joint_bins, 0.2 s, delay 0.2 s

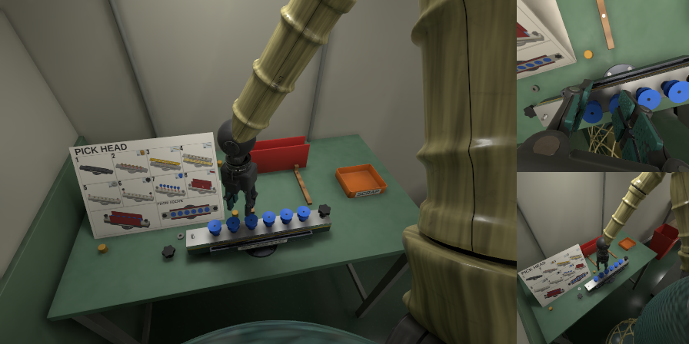R joints 143 14 17 128 128 28 98, 567 -157 1011, 0 0 -100, -69 -72 0, 42. Torso joints 724. Base. Head -22 44. Camera 126 -31 1576, 67 -27 -70, -38 -93 0

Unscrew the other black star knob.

136 133 105 135 133 120 144 104 128 128 128 128 128 128
